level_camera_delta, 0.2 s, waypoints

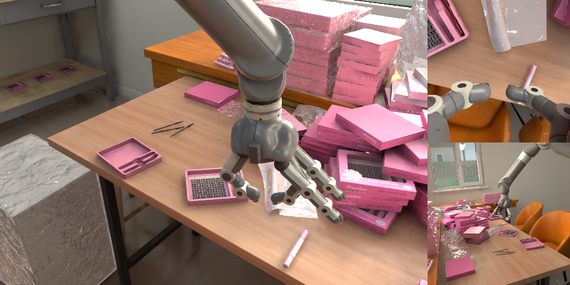R 97 455 535, 9 99 -4, 93 -10 -35, 19, tips 0 -23 158, 30 124 157, 0 20 160, -30 125 157. Camera 527, 0 53 85, 100 0 0

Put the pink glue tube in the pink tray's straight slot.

R529503464501515501500t500500500i500500500m500500500r500500501
